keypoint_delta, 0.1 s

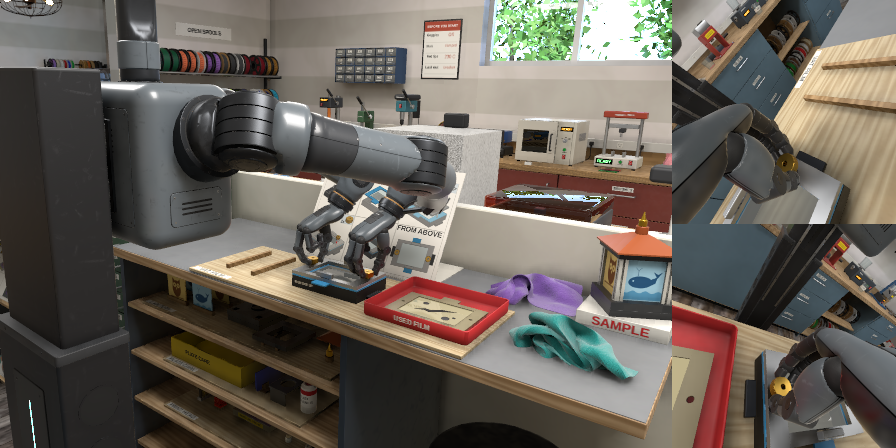R 83 405 1203, -1 100 0, -91 -1 -42, 19, tips 17 30 123, 25 66 124, 6 65 124, -13 42 57. L -46 406 1295, 0 100 0, 94 0 35, 18, tips 17 -29 123, 25 -65 125, 6 -63 124, -13 -42 57. Base. Camera 473, 1 24 97, 100 -2 0

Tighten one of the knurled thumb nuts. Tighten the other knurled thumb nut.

R501499499488500484510501519t501509498i500495499m500494498r500500500 L500500499486500485511499517t501489497i499506498m500505498r500500500 B500500500
